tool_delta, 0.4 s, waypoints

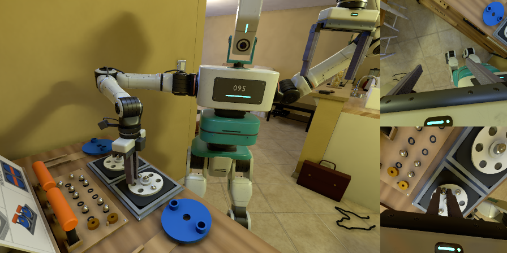R -176 414 514, -1 100 0, 22 1 98, 17. L 419 23 561, 0 100 0, -100 0 3, 128. Base. Camera 1272, 3 37 93, 100 -7 0

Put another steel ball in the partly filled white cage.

R498502515500499498494 L500500500 B500500500
